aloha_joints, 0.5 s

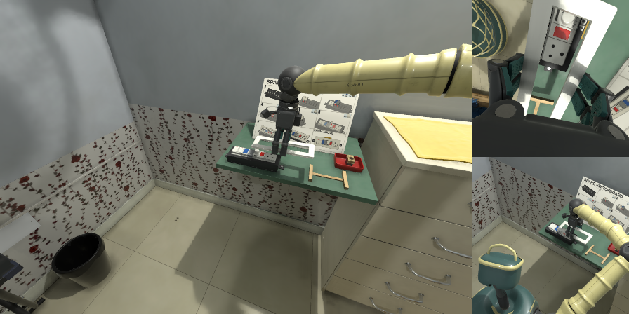R joints 129 36 58 100 119 79 -20, 743 -141 102, 1 1 -100, 95 -31 0, 87. Torso joints 448. Camera 138 4 464, 82 4 -57, 4 -100 0
[2.245, 0.623, 1.014, 1.740, 2.085, 1.371, -0.342, 0.78, 0.448]

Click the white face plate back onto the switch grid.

[2.179, 0.452, 1.051, 1.620, 2.111, 1.334, -0.293, 0.69, 0.448]
